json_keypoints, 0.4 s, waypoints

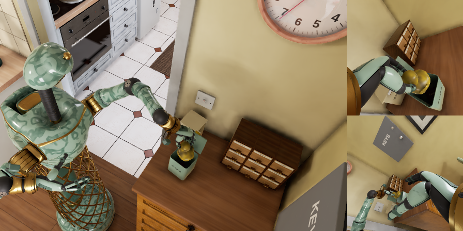R 317 -132 331, 11 99 5, 96 -9 -27, 81, tips 13 -10 103, 18 89 104, 3 90 105. L 521 229 198, 15 -6 -99, -64 -77 -6, 23, tips 13 -15 104, 13 -62 105, 5 -38 52. Camera 716 -342 1145, -26 55 -79, 83 55 11
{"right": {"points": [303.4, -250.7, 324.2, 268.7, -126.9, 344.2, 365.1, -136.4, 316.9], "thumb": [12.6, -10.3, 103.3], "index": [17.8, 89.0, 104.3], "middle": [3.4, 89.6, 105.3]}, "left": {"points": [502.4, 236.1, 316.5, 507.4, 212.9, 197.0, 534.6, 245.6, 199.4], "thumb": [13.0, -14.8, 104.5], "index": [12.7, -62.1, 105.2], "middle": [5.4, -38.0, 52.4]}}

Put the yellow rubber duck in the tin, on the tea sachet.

{"right": {"points": [303.9, -250.1, 324.3, 269.2, -126.2, 344.0, 365.5, -135.8, 316.8]}, "left": {"points": [503.5, 238.5, 287.2, 514.0, 219.4, 168.4, 531.6, 240.2, 169.8], "thumb": [13.9, -29.4, 102.0], "index": [14.3, -47.4, 102.1], "middle": [5.4, -38.0, 52.3]}}
